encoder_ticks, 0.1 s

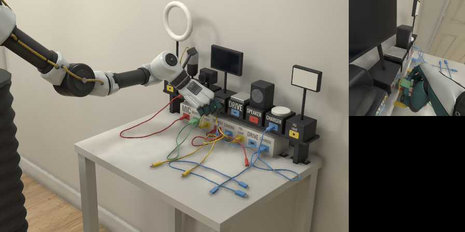R joints 38 18 48 -27 -63 109, 601 -522 88, 47 -8 -88, -16 -99 0, 6, tips 18 32 107, 18 61 108, 6 45 63, -10 42 56, -22 42 51. Torso joints 422. Base. Camera -818 -1371 809, 75 52 -41, 58 -82 1
2475,2251,2588,1739,1333,3287,6,18,32,107,18,61,108,6,45,63,-10,42,56,-22,42,51,422,0,0,2048

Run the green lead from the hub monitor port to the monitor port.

2475,2251,2589,1739,1333,3287,0,21,58,90,23,37,91,6,45,63,-10,43,56,-21,41,51,422,0,0,2048
